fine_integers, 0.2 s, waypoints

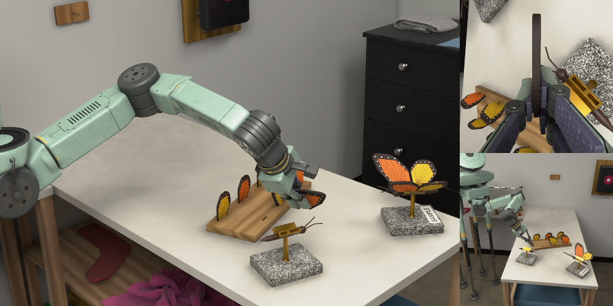R 832 -45 166, 42 42 -81, -45 -68 -58, 4. Camera 534 -1388 852, 11 92 -39, 99 -13 -4
83248,-4459,16596,-24292,7815,-3896,389

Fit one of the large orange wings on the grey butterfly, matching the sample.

83632,-6382,17296,-24154,5721,-3909,42
